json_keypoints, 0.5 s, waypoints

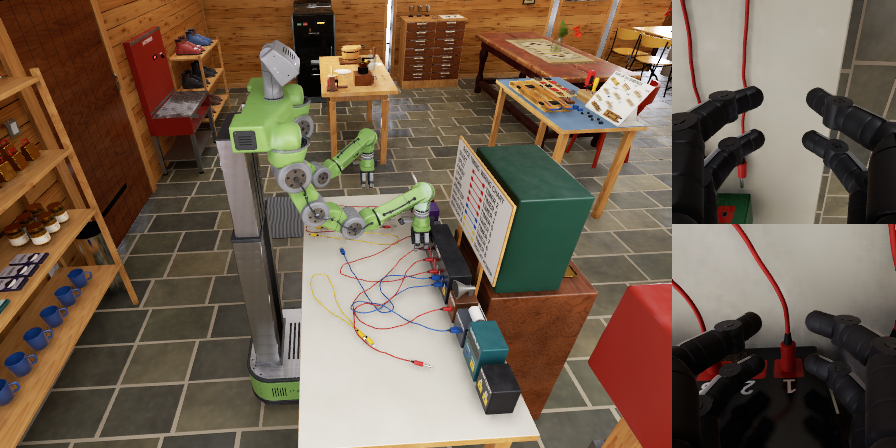R 570 -44 866, 3 0 -100, 1 100 0, 30, tips 18 -23 146, 18 23 146, -18 24 146, -18 -23 147. L 399 413 902, 0 0 -100, 0 100 0, 30, tips 18 23 147, 18 -23 147, -18 -23 147, -18 23 147. Base. Camera 186 -1363 1918, 2 82 -57, 100 -5 -3
{"right": {"points": [566.0, -43.8, 986.0, 569.2, -68.8, 866.0, 569.9, -18.4, 866.1], "thumb": [18.4, -23.1, 146.3], "index": [18.4, 23.4, 146.2], "middle": [-18.4, 23.8, 146.4], "ring": [-18.4, -23.5, 146.9]}, "left": {"points": [399.6, 412.7, 1022.2, 399.0, 437.6, 902.2, 399.1, 387.6, 902.2], "thumb": [18.4, 23.2, 146.8], "index": [18.4, -22.9, 146.8], "middle": [-18.4, -22.9, 146.8], "ring": [-18.4, 22.9, 146.8]}, "base": [0.0, 0.0, 0.000]}

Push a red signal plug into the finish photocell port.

{"right": {"points": [536.2, -164.3, 1006.5, 538.7, -189.6, 886.5, 539.4, -138.9, 886.5], "thumb": [18.4, -23.0, 146.3], "index": [18.4, 24.2, 146.5], "middle": [-18.4, 23.8, 146.8], "ring": [-18.4, -23.9, 146.4]}, "left": {"points": [399.3, 411.8, 1022.7, 398.8, 436.4, 902.7, 398.8, 387.1, 902.7], "thumb": [18.4, 22.8, 147.4], "index": [18.4, -22.6, 146.9], "middle": [-18.4, -22.6, 146.9], "ring": [-18.4, 22.6, 146.9]}}
